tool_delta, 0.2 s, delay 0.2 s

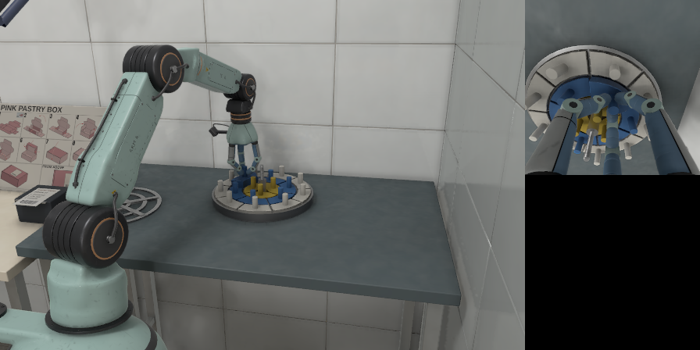R -67 529 1356, 2 100 0, 75 -2 66, 9, tips 0 -11 146, 11 6 146, -12 7 146. Base. Camera 600, -1 37 93, 100 2 0

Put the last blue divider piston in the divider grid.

R500500518500500500491t500511494i484492490m516491490 B500500500
